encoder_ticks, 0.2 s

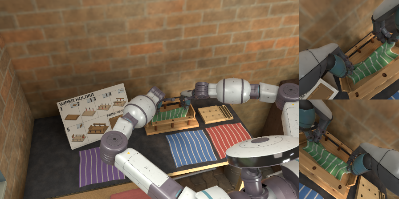R joints 140 37 -106 95 66 -62 67, 886 -101 118, 3 1 -100, 100 2 3, 0, tips 23 58 151, 30 79 153, 6 71 154. L joints 135 34 -101 86 72 -56 43, 926 85 120, 3 0 -100, -96 27 -3, 0, tips 21 -45 154, 33 -57 153, 7 -60 154. Torso joints 297. Base. Camera -265 565 1261, 73 -26 -63, -35 -94 -1
3637,2465,841,3129,2795,1344,2807,0,23,58,151,30,79,153,6,71,154,3585,2439,904,3024,2872,1415,2542,0,21,-45,154,33,-57,153,7,-60,154,297,0,0,2048

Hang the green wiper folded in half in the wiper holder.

3614,2458,838,3106,2756,1370,2813,0,24,75,144,29,73,151,7,62,150,3562,2426,905,2998,2840,1448,2547,0,24,-75,143,29,-45,148,7,-52,150,297,0,0,2048
